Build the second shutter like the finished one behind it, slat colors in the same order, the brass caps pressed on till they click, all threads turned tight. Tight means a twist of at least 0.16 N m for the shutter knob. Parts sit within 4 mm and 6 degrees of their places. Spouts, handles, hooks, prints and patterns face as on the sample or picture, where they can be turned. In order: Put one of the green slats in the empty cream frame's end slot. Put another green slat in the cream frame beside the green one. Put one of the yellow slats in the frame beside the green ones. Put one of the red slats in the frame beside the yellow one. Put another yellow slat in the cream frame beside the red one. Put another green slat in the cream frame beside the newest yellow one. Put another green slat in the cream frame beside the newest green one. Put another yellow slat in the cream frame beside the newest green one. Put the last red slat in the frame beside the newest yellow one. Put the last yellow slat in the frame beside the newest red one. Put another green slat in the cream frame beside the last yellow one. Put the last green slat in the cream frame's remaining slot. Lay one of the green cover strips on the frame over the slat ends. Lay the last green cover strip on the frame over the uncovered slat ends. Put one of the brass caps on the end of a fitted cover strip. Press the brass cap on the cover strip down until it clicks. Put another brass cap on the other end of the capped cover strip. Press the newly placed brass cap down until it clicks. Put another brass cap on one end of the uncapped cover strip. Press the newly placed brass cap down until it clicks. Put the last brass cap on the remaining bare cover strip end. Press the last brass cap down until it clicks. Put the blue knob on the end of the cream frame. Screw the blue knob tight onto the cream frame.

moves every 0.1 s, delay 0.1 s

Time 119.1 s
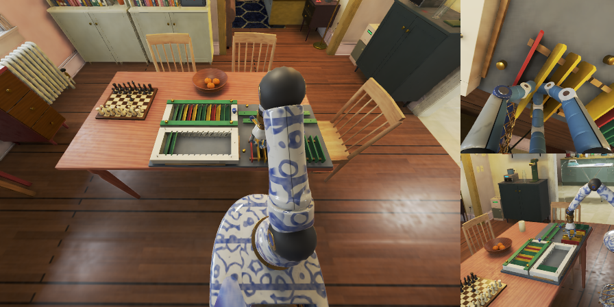C558 R535681378500600500600500500001t500490646i504505645m494505644e524559323 E500557

R479467501499500505500
R466477503499500508500
R456490504499500510500
R450499504499500511500
R448501504499499512500
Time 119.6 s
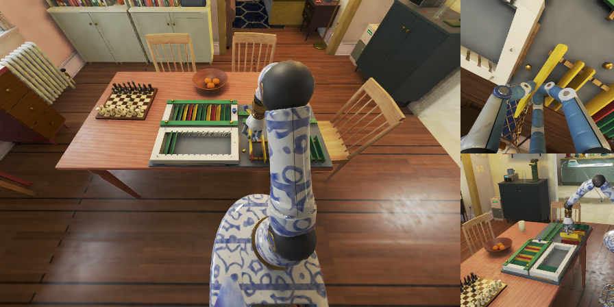C557 R521667379490599499599510500001t500490646i504505645m494505644e523554317 E500557

R449501504499499512500
R449502504500500513500
R448502504500500513500
R449501504499500513500
R449502504499500512500
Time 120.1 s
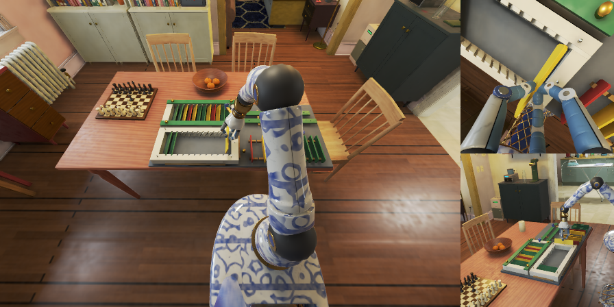C557 R492668381468595498595532501001t500490646i504505645m494505644e521557320 E500557

R449502504500500512500
R448502504500500513500
R449502504500500513500
R449503504500500512500
R450504504499500512500
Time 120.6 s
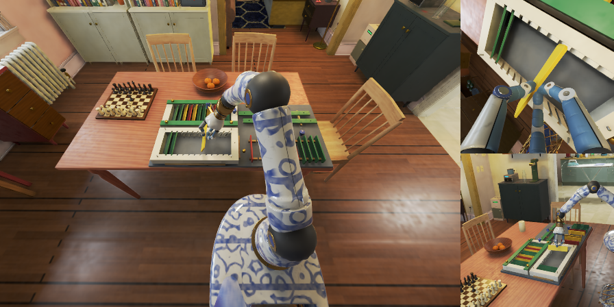C557 R464668383448586496586552500001t500490646i504505645m494505644e517564325 E500557

R454508503499500511500
R461514502500501508500
R471516500
R482514500501500502500
R491509500
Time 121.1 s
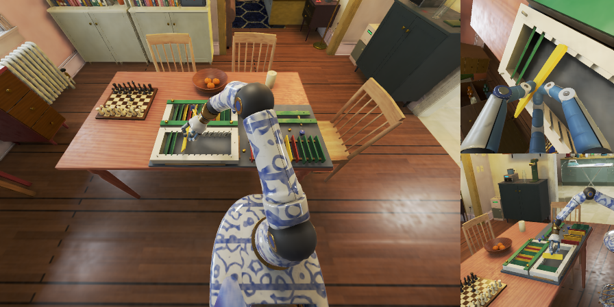C557 R441673384436577495577564500001t500490646i504505645m494505644e512575331 E500557

R497504500
hold
hold
hold
R498503500501500501500
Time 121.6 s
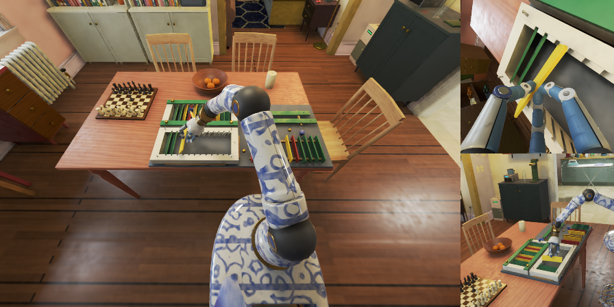C557 R438675384436576495576565500001t500490646i504505645m494505644e511577332 E500557

R496507500502499503500
R495508501
R495507501
R496505501
R497504502
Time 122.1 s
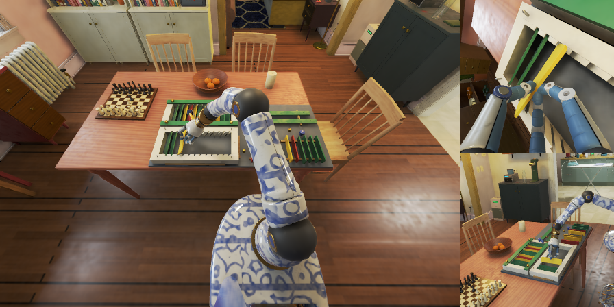C557 R436679385434575496575567502001t500490646i504505645m494505644e511580334 E500557

R498503501501501500500
R497504499503502500500
R496505499503502500500
R494507499502502500500
R492510499
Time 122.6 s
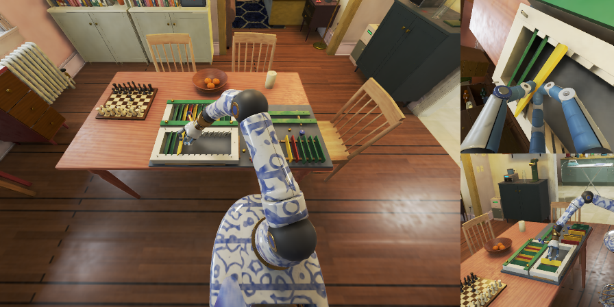C557 R434681385433575500575567502001t500490646i503505645m494505644e510581334 E500557

R490512499
R491511500
R493509500
R496505500
hold
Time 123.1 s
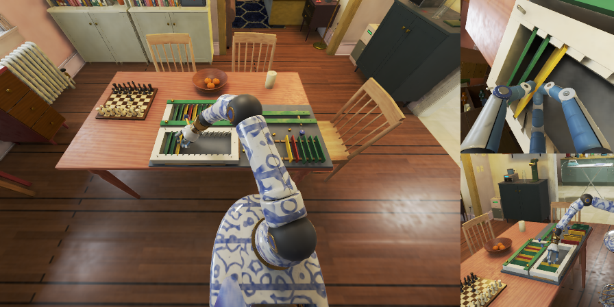C557 R429686385433575501575567502001t500489646i504505645m494505644e507585335 E500557

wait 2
Rt500514492i484489488m515491490
R501499500t500501500i499500500m501500500
Rt500499500i501500500m499500500
R501499500t500499500i501500500m499501500
R501499500t500499499i501500499m499500499
R501498500t500498499i502501499m498501499
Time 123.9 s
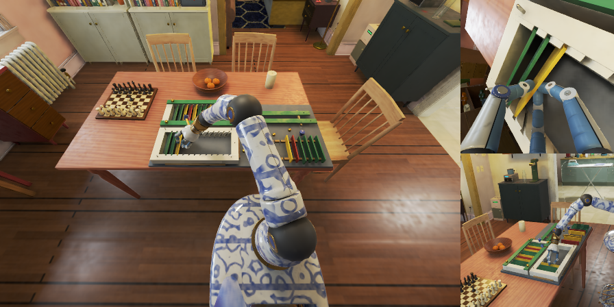C557 R429687385433575501575566502006t500486647i506507646m491507645e507586335 E500557

R504494500t500494500i509504500m494502501
R509489500t500494500i512504501
R518480500t500497500i509502501m495502502
R526474499500500499500i504500501
R536474498500500496500m498501501
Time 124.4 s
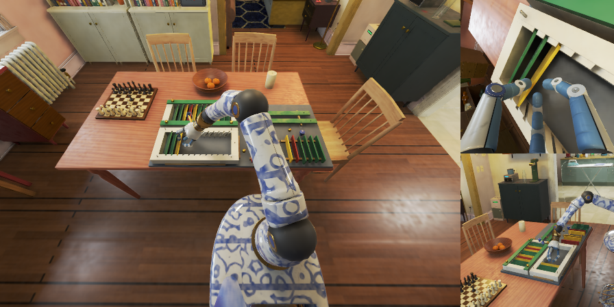C558 R435680385434575501575566502021t500481646i516510646m486509646e511581334 E500557

R543480497499500493500
R548488497499500490500
R551494497499500488500m499500500
R552498496499500487500
R552499496499500486500
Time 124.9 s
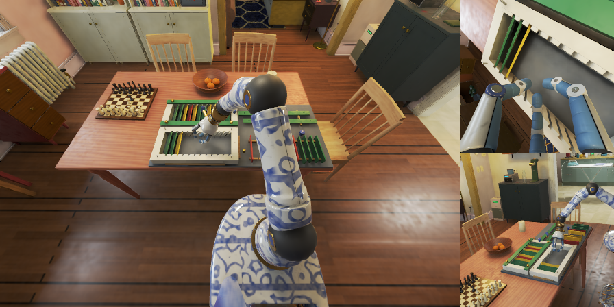C557 R460673383446584501584554501022t500481646i517510647m484510646e517567327 E500557

R552498496499500486500
R552498496499500486500
R552499496499500486500
R552499496499500486500
R552499496500500486500
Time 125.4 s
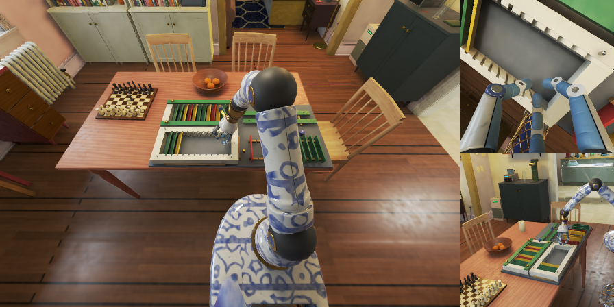C557 R489672381468595501595532501022t500481646i517509647m484510646e519559321 E500557

R552499496500500486500
R552499497499500486500
R551500497499500487500
R546504497500500488500
R539508497500500489500
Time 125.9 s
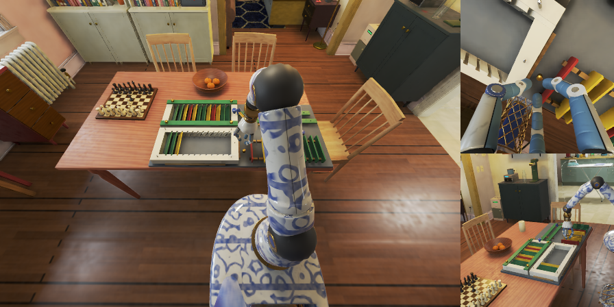C557 R517672379490600500600510500022t500481646i517509647m484510646e520556318 E500557

R525512498500500492500
R512512499
R504508500
hold
hold
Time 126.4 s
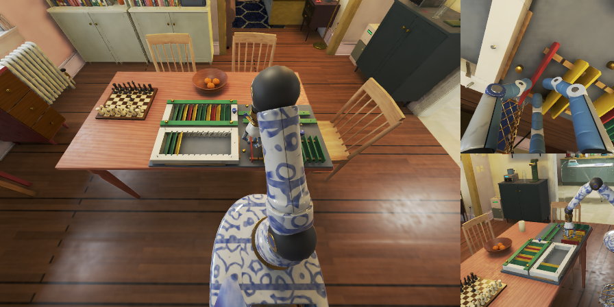C557 R527678378499600500600501500022t500481646i517509647m484510646e520558320 E500557

hold
R499504500500501499500
R499509500
R499513500
R500515500
R500513500
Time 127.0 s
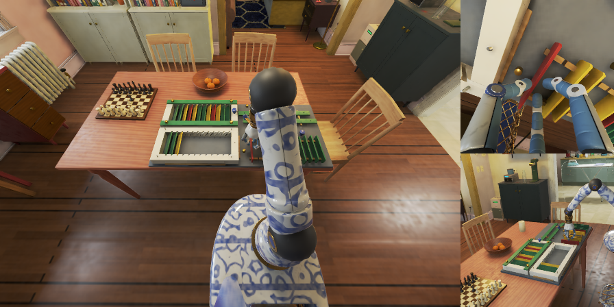C557 R527681378500600500600500499022t500481646i517509647m484510646e519560322 E500557

R500510499
hold
R501501500
hold
R500500500
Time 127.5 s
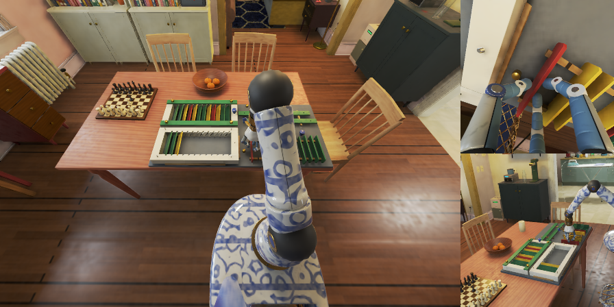C557 R527685378500600500600500499022t500481646i517509647m484510646e519562324 E500557

Rt500502500i497498500m502499500
Rt500504500i495497500m504498500
Rt500504500
Rt500504500i495497499m504498500
Rt500504500i495497499m504498500
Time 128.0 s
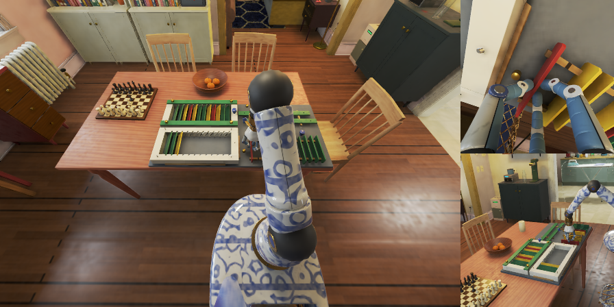C557 R527685378500600500600500499014t500485646i512507647m487508646e519562324 E500557

Rt500504500i495497500m504498500
Rt500499500i501500500m504497500
Rt500499500i501500500m504497500
Rm505497500
Rm505496500
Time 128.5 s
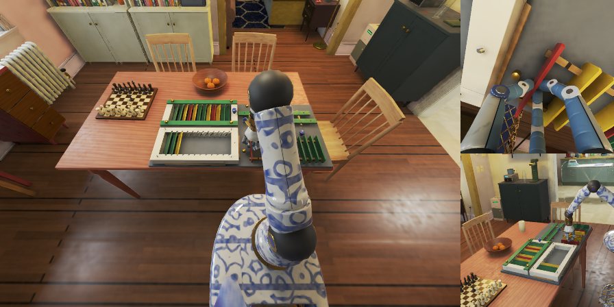C557 R527685378500600500600500499008t500485647i510506647m492506647e519562324 E500557

Rt500506497i493496496m507495495
Rt500517491i480489487m518488485
Rt500525485i471483476m527483474
Rt500526483i471483474m529482472
R500499500
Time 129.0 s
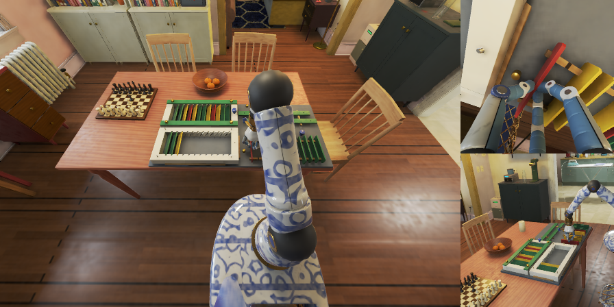C557 R527685378500600500600500499001t500488646i506504645m496504646e519562324 E500557

R500494500
R500487500
R500476500
R497467500
R487465501499500503500
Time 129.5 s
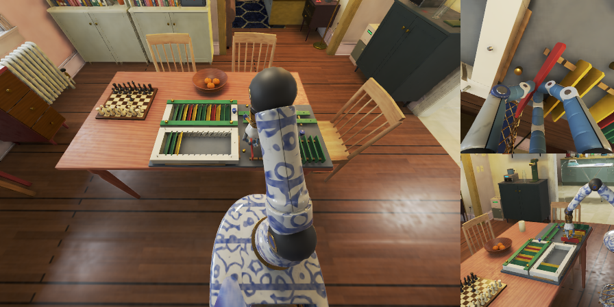C558 R527678378500600501600500499000t500488645i506504645m496504645e519559321 E500557

R476470502499500507500
R464482504499499510500
R456494504499499513500
R452500505499500514500
R451501505499500514500
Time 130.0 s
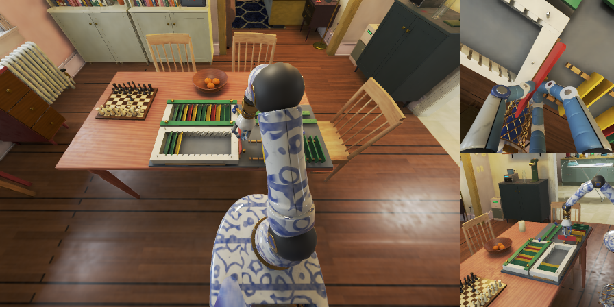C557 R509667380484599499599516500000t500488645i506504645m496504645e519554316 E500557

R451502504499500514500
R450503505499500515500
R451502505499500515500
R450502505499500515500
R450503504500500515500
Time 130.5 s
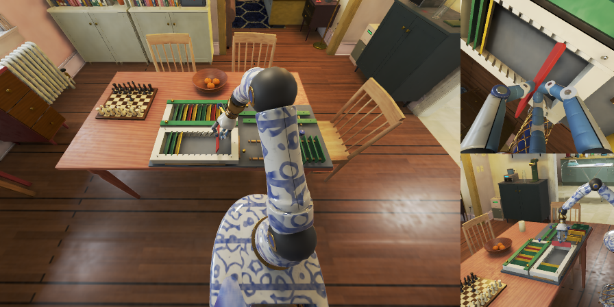C557 R481668382459591497591541500000t500488645i506504645m496504645e519559321 E500557

R451503504500500515500
R452503505500500514500
R453506504500500513500
R459512502500500510500
R468516501500500506500
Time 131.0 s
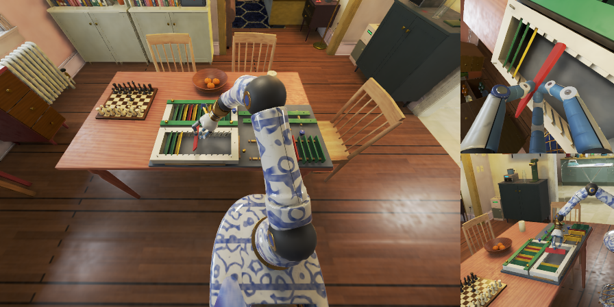C557 R454670384439579495579561500000t500488645i506504645m496504645e517568328 E500557

R478516500500500503500
R487512499
R495506499
R499502500
hold
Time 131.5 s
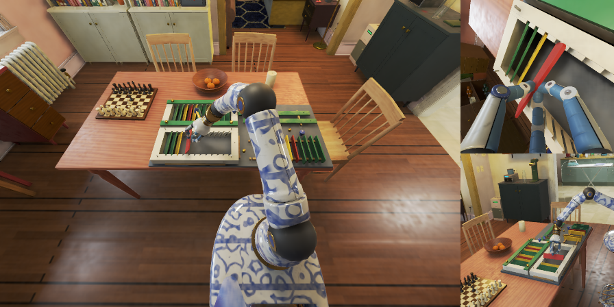C557 R446676384436576495577564500000t500488645i506504645m496504645e514575332 E500557

hold
R499503500500500502500
R497506501499501503500
R495507501
R494507500
R495505501
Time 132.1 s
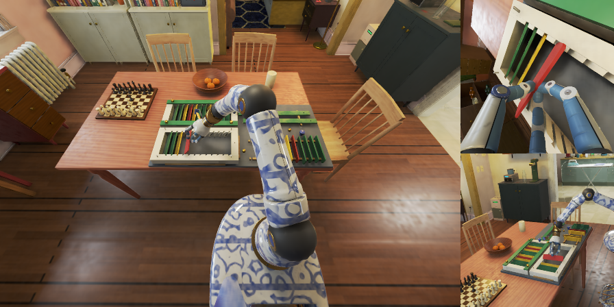C558 R444678384434575495575566499000t500488645i506504645m496504645e514577334 E500557

R497504502
R498504501502501500500
R498504499503502500500
R496505499503502500500
R494507499502502500500
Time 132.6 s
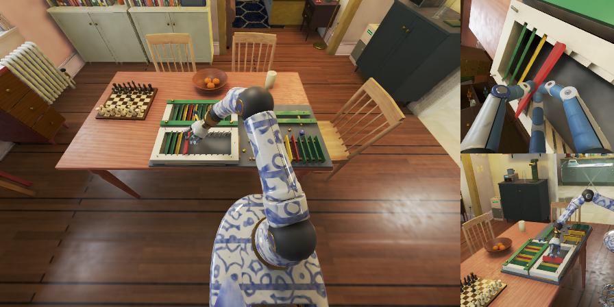C557 R442680385434575498575566499000t500488645i506504644m496504645e514579334 E500557

R491509499
R490511500
R491511500
R493509500
R496505500
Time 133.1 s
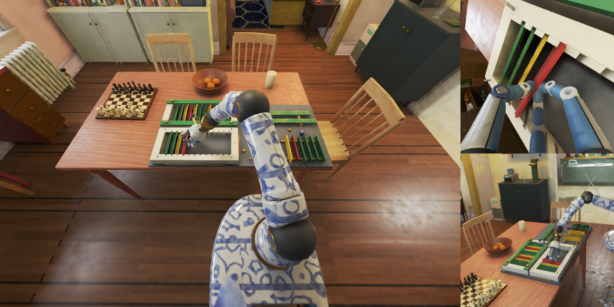C557 R438686385434575500575566499000t500488645i506504644m496504645e511582335 E500557

hold
hold
hold
R500499500t500513493i485491489m516490488
R501499500t500501500i499500500m501500500
R501499500t500499500i501500500m499500500
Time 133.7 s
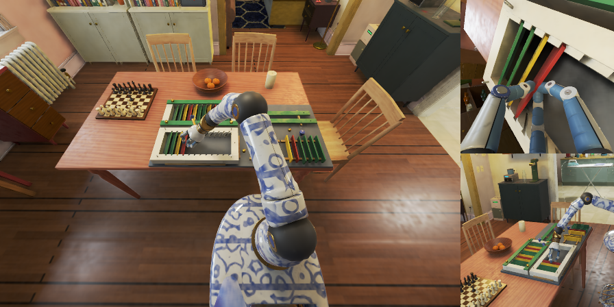C557 R437687385434575500575566499001t500488645i506504645m496504646e511583336 E500557

Rt500499500i501500500m499500500
R500499500t500499499i501500499m499500499
R501498500t500498499i502501499m498501499
R504494500t500494500i506503501m492504500
R509489499t500493500i507503501m490504500
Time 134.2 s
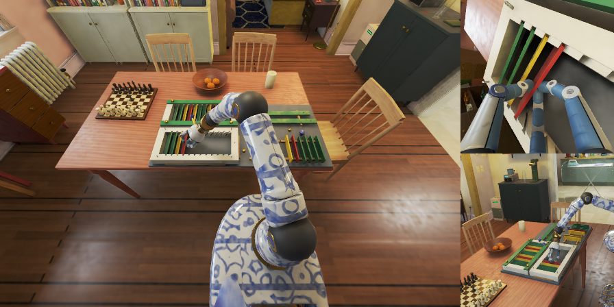C557 R437686385434575500575566499007t500485646i508506645m493506646e511583335 E500557

R517481499t500496501m492503501
R525474499500500499500t500501501i504501501
R535474499500500497500i502501501
R542479498500499494500
R548488498499499491500
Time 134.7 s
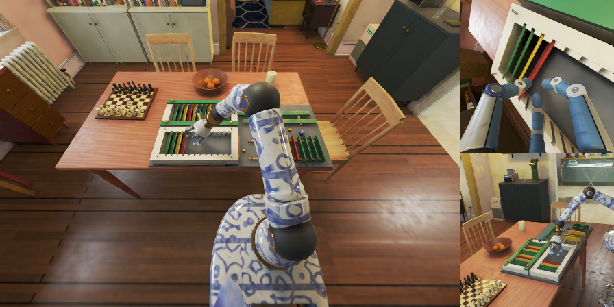C557 R448676384435576501576565499021t500480647i516509646m484510646e517573332 E500557

R550495497499500489500
R551498496500500489500
R552499496500499488500
R552499497499499488500
R552499497499500488500
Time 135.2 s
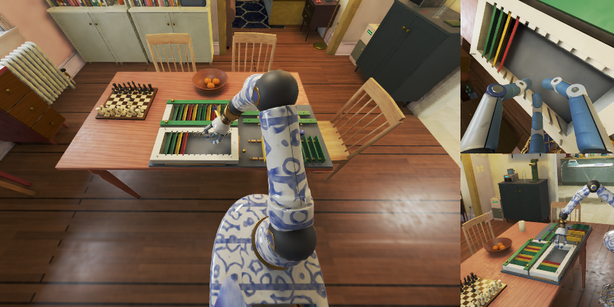C557 R475673383450586501586550499021t500481647i516509647m484510646e522562325 E500557

R552499497500500487500
R552499497500500487500
R551499496499500488500
R552499496499499488500
R552499496500499487500
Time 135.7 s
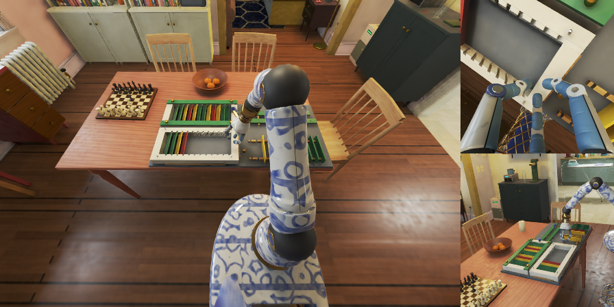C557 R504672381469595500595531499021t500481647i516509647m484510647e525557321 E500557

R551499497500500487500
R550499497500500488500
R550500497500499488500
R545504497500499489500
R538509498499500491500
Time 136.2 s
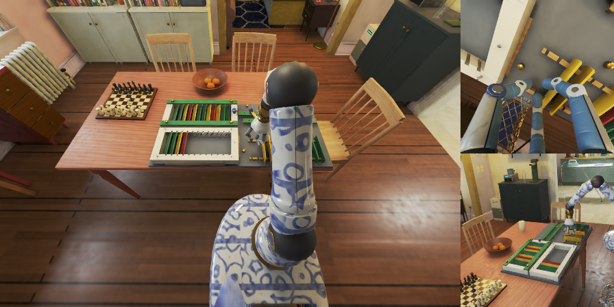C557 R532672379490600501600510500021t500481647i516509647m484510647e527555319 E500557

R524512499499500494500
R511512500500500497500
R503508499
hold
hold
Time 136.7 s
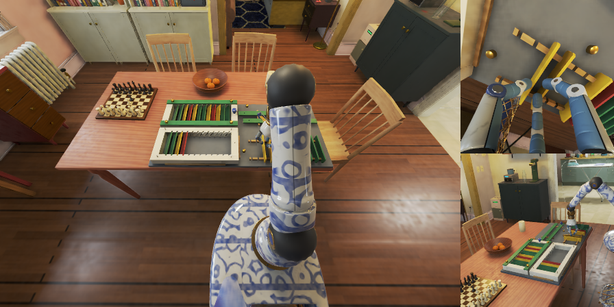C557 R544677378499600500600501500021t500481647i516509647m484510646e528558322 E500557

hold
R500504500500500499500
R500509500
R500513500
R500514500501500500500
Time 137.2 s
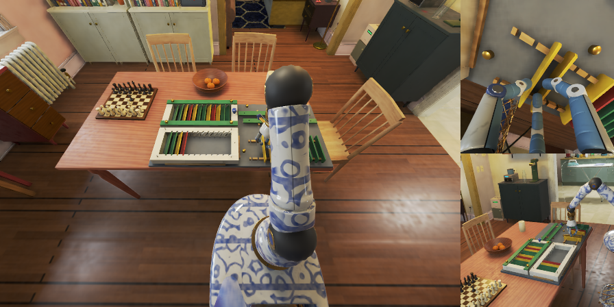C557 R544680378500600500600500500021t500481647i516509647m484510646e527559323 E500557

R500513500
R500510500
R500505500
hold
hold
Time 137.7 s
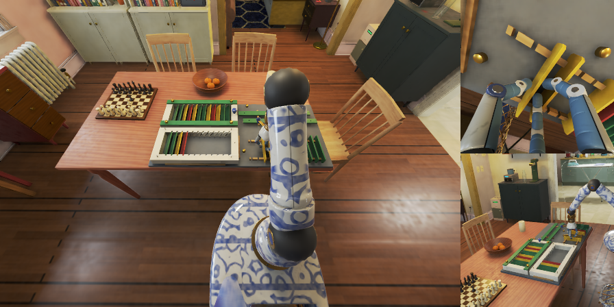C557 R544685378500600501600500500021t500481647i516509647m484510646e527562326 E500557

hold
Rt500503500i498498500m502498500
Rt500505500i496497500m504497500
Rt500505500i496497500
Rt500505500i495498500m504498500
Rt500505500i495498500m504498500
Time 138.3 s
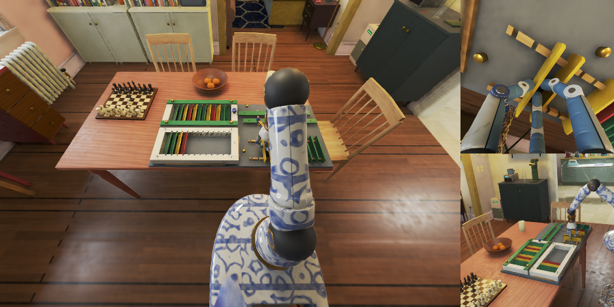C557 R544685378500600501600500500013t500486647i513507647m487507647e527562326 E500557

Rt500501500i497498500m505497500
Ri500499499
Rm505496499
Rm506496499
Rt500503499i499499500m502498499
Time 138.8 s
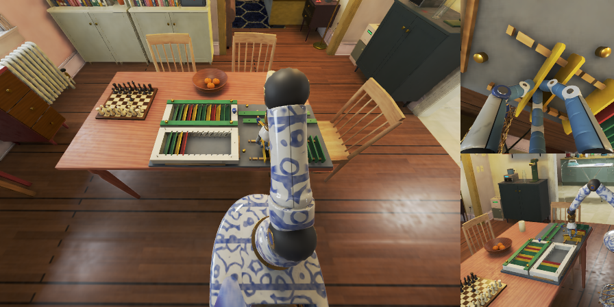C557 R544685378500600501600500500008t500486648i510506646m492506647e527562326 E500557

Rt500513493i486492492m513491490
Rt500523487i475485482m524485480
R500499500t500528481i471482474m530481471
R500493500t500527482i472483475m528482473
R500485500m528481473
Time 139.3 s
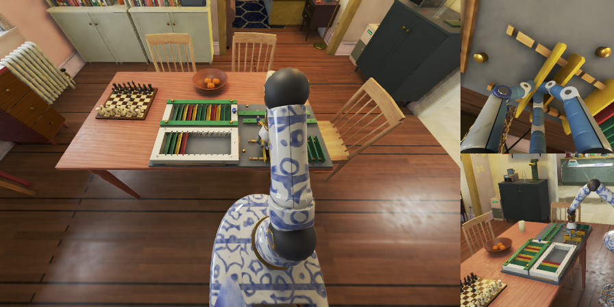C557 R544685378500600501600500500001t500489646i506505645m496505645e527562326 E500557

R499473500
R496464500
R483465501499500504500
R469473503499500508500
R457486505499500511500
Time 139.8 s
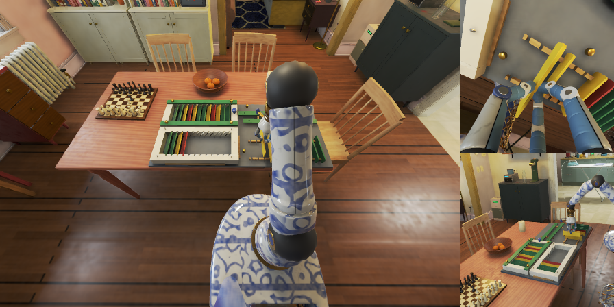C557 R538669379496600500600504500001t500489646i506505645m496505645e526555319 E500557

R449496504499500513500
R447501504499499513500
R446502504499499514500
R446502504499500514500t500521485m528484474
R446502505499500514500
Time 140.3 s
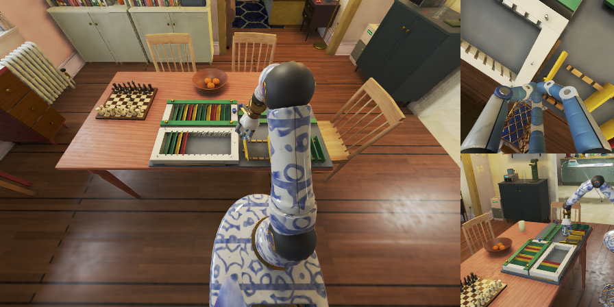C557 R510667381474596498596526500000t500493644i505502644m495502645e525555319 E500557

R446503505499500514500t500500503i500501503m501500502
R446503505499500514500
R447502504500500514500t500502501i499500502
R447502504500500514500t500505497i494497497m507496496
R449503504499500514500t500505497m507496496
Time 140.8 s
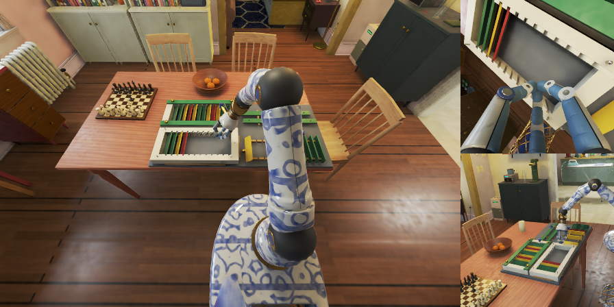C557 R480668383451587496587549500000t500492647i507504647m494504648e523560324 E500557

R468503503500500509500
hold
R499500500
R500500500
Ri495497497
R505500499t500502499i498499498m503498498
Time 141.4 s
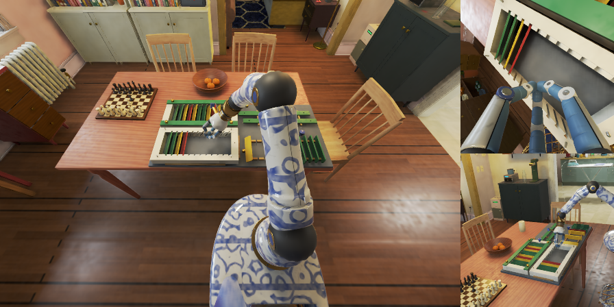C557 R469669384442582496582558500000t500492647i507503647m494503647e522564327 E500557

R511501499500500501500t500496499i504502499m496502498
R523503498500500503500t500490500i509505500m490505499
R536504497500500504500t500490500i510506500m489506500
R546505496501501505500i507504501
R552506496501501505500m496502500
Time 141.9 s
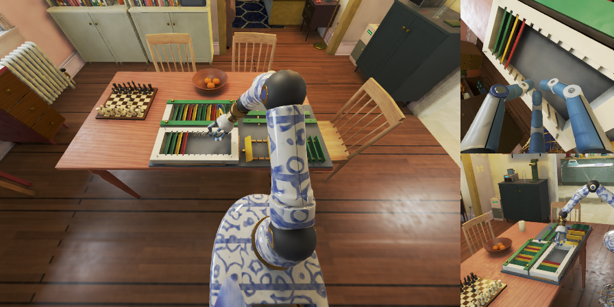C557 R478670383439580496580561500015t500484647i514507646m487507646e529564327 E500557

R554506496500500505500m499501500
R553507496500500505500
R553507495501500506500
R553507495501500506500
R553507495500500505500
